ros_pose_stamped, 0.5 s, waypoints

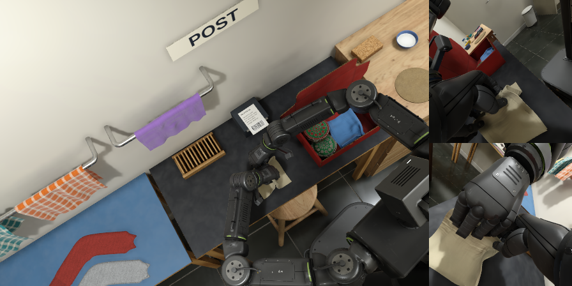R 525 118 70, 0 1 -100, 23 97 1, 0, tips 15 35 103, 18 48 106, 3 47 104, -11 42 102, -23 44 92. L 452 131 69, 1 -2 -100, 17 98 -2, 0, tips 14 -36 103, 17 -50 105, 4 -47 105, -11 -44 103, -23 -44 92. Base. Camera 138 340 1502, 38 -10 -92, -67 -72 -19
right_pose: {position: {x: 0.5248, y: 0.1179, z: 0.0701}, orientation: {x: -0.115, y: -0.993, z: -0.007, w: 0.002}}
right_gripper: {position: 0.0004}
right_thumb: {thumb_x: 0.0147, thumb_y: 0.0346, thumb_z: 0.1029}
right_index: {index_x: 0.0183, index_y: 0.0482, index_z: 0.1056}
right_middle: {middle_x: 0.0034, middle_y: 0.0469, middle_z: 0.1045}
right_ring: {ring_x: -0.0109, ring_y: 0.0422, ring_z: 0.1025}
right_little: {little_x: -0.0230, little_y: 0.0436, little_z: 0.0916}
left_pose: {position: {x: 0.4522, y: 0.1310, z: 0.0687}, orientation: {x: 0.086, y: 0.996, z: -0.012, w: 0.004}}
left_gripper: {position: 0.0000}
left_thumb: {thumb_x: 0.0138, thumb_y: -0.0364, thumb_z: 0.1026}
left_index: {index_x: 0.0172, index_y: -0.0498, index_z: 0.1054}
left_middle: {middle_x: 0.0036, middle_y: -0.0474, middle_z: 0.1049}
left_ring: {ring_x: -0.0107, ring_y: -0.0440, ring_z: 0.1027}
left_little: {little_x: -0.0231, little_y: -0.0445, little_z: 0.0921}
base: {forward: 0.0000, left: 0.0000, turn_left: 0.000}

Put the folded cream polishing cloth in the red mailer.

right_pose: {position: {x: 0.5176, y: 0.1193, z: 0.1225}, orientation: {x: -0.115, y: -0.993, z: -0.006, w: 0.002}}
right_gripper: {position: 0.0000}
right_thumb: {thumb_x: 0.0157, thumb_y: 0.0565, thumb_z: 0.0920}
right_index: {index_x: 0.0163, index_y: 0.0321, index_z: 0.0986}
right_middle: {middle_x: 0.0034, middle_y: 0.0399, middle_z: 0.1015}
right_ring: {ring_x: -0.0109, ring_y: 0.0423, ring_z: 0.1024}
right_little: {little_x: -0.0227, little_y: 0.0423, little_z: 0.0916}
left_pose: {position: {x: 0.4443, y: 0.1321, z: 0.1207}, orientation: {x: 0.086, y: 0.996, z: -0.012, w: 0.003}}
left_gripper: {position: 0.0002}
left_thumb: {thumb_x: 0.0160, thumb_y: -0.0564, thumb_z: 0.0925}
left_index: {index_x: 0.0172, index_y: -0.0338, index_z: 0.0994}
left_middle: {middle_x: 0.0042, middle_y: -0.0414, middle_z: 0.1020}
left_ring: {ring_x: -0.0100, ring_y: -0.0425, ring_z: 0.1024}
left_little: {little_x: -0.0229, little_y: -0.0440, little_z: 0.0920}
